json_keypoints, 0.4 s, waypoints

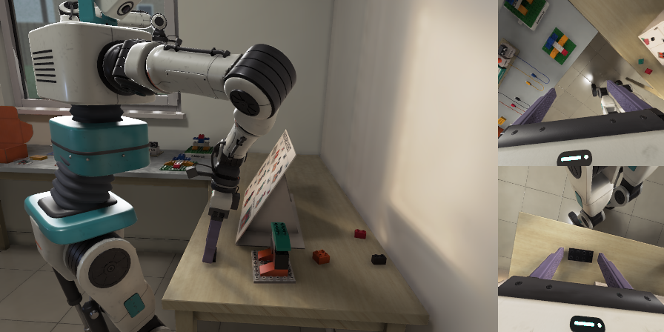R 175 -303 24, -15 15 -98, 69 73 0, 85. L 436 339 396, 0 0 -100, 0 -100 0, 128. Base. Camera -270 -864 445, 69 67 -27, 70 -72 3
{"right": {"points": [192.9, -320.1, 141.4, 138.5, -341.0, 24.0, 210.9, -264.3, 24.2]}, "left": {"points": [436.3, 339.1, 516.0, 436.3, 265.1, 396.0, 436.3, 413.1, 396.0]}, "base": [0.0, 0.0, 0.000]}

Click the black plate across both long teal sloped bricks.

{"right": {"points": [193.0, -319.9, 133.1, 152.4, -326.4, 15.7, 197.3, -278.8, 15.8]}, "left": {"points": [436.1, 339.2, 516.0, 436.2, 265.2, 396.0, 436.1, 413.2, 396.0]}, "base": [-0.1, 0.0, 0.000]}
